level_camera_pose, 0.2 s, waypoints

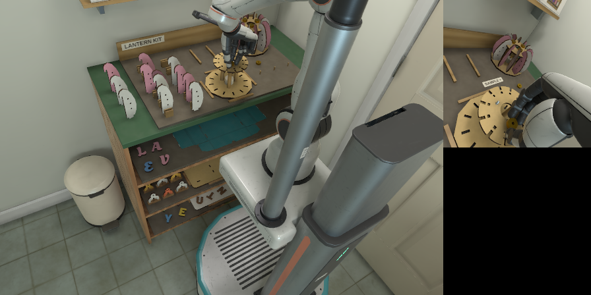R 86 688 1050, -1 100 0, 53 1 85, 17, tips 21 46 176, 34 85 178, 9 83 178, -14 57 92, -31 56 83. Base. Camera 1699, 5 75 65, 100 -7 0
R522672512499600500553501585017t500500500i500500500m500500500r500500500l500500500 B500500500

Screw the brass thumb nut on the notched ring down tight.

R521672512500600500584500554001t502509498i499494498m500496498r500500496l501501496
